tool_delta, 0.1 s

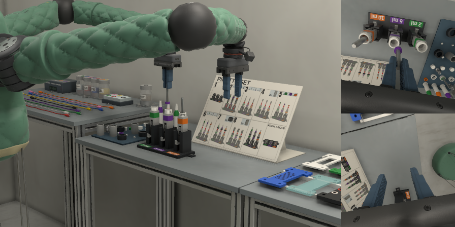R 203 317 1835, 0 100 0, -71 0 -70, 46. L -12 337 2145, 0 100 1, -65 -1 76, 9. Camera 591, 0 20 98, 100 0 0

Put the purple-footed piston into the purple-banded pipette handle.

R500500500 L509489495500500500491
